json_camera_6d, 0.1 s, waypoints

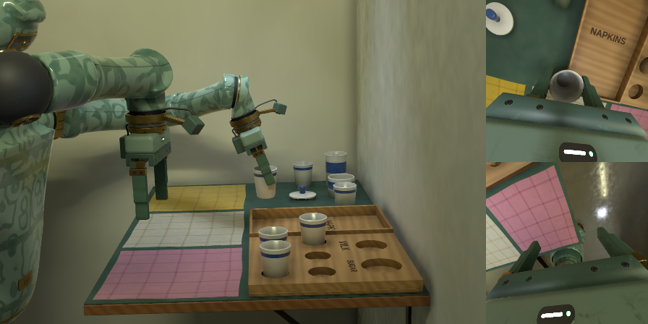R -152 67 1155, 4 98 21, -14 21 -97, 110. L 59 33 1574, 38 90 21, 3 21 -98, 53. Base. Camera 467, -4 -98 -21
{"right": {"position": [-0.152, 0.067, 1.155], "rotation": [0.990, -0.007, -0.143, -0.138, 0.210, -0.968], "gripper": 0.110}, "left": {"position": [0.059, 0.033, 1.574], "rotation": [0.924, -0.379, -0.057, 0.027, 0.213, -0.977], "gripper": 0.053}, "base": [0.000, 0.000, 0.000]}

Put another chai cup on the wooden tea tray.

{"right": {"position": [-0.152, 0.067, 1.154], "rotation": [0.990, -0.007, -0.143, -0.138, 0.211, -0.968], "gripper": 0.110}, "left": {"position": [0.061, 0.049, 1.496], "rotation": [0.898, -0.331, -0.291, -0.228, 0.216, -0.949], "gripper": 0.051}, "base": [0.000, 0.000, 0.001]}
